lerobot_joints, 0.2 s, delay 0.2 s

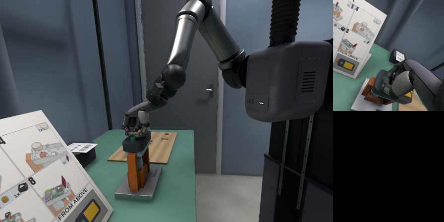R joints 147 2 29 120 78 38 -27, 496 -27 164, 20 25 -95, 80 -60 1, 0, tips 16 32 89, 16 46 91, 5 36 63, -8 34 56. Torso joints 809. Base. Camera 499 407 329, -22 -95 -21, -97 23 -4
{"j1.pos": 146.7, "j2.pos": 1.6, "j3.pos": 28.6, "j4.pos": 119.6, "j5.pos": 77.9, "j6.pos": 38.1, "j7.pos": -27.1, "grip.pos": 0, "thumb_x.pos": 15.5, "thumb_y.pos": 32.4, "thumb_z.pos": 89.4, "index_x.pos": 15.7, "index_y.pos": 46.2, "index_z.pos": 90.5, "middle_x.pos": 5.5, "middle_y.pos": 36.3, "middle_z.pos": 62.6, "ring_x.pos": -8.5, "ring_y.pos": 33.7, "ring_z.pos": 55.9, "t1.pos": 808.6, "forward.pos": 0.0, "left.pos": 0.0, "turn_left.pos": 0.0}

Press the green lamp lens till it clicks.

{"j1.pos": 145.0, "j2.pos": 1.0, "j3.pos": 28.1, "j4.pos": 119.3, "j5.pos": 76.1, "j6.pos": 38.0, "j7.pos": -25.2, "grip.pos": 0, "thumb_x.pos": 15.4, "thumb_y.pos": 37.9, "thumb_z.pos": 87.1, "index_x.pos": 16.5, "index_y.pos": 41.3, "index_z.pos": 88.3, "middle_x.pos": 5.5, "middle_y.pos": 36.4, "middle_z.pos": 60.7, "ring_x.pos": -8.5, "ring_y.pos": 33.8, "ring_z.pos": 53.8, "t1.pos": 807.8, "forward.pos": 0.0, "left.pos": 0.0, "turn_left.pos": 0.0}
